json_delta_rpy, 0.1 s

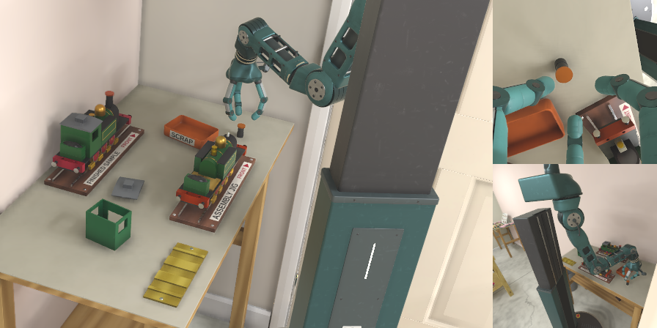R 384 221 78, -25 -4 -97, -96 -13 26, 51, tips 0 -34 152, 29 17 152, -29 17 152. Base. Camera -1364 559 1013, 83 -18 -52, -13 -98 12

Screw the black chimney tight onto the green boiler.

{"arm": {"position": {"x": 2.2, "y": -1.2, "z": -4.2}, "rotation": {"roll": 0.1, "pitch": 0.2, "yaw": -0.8}}}
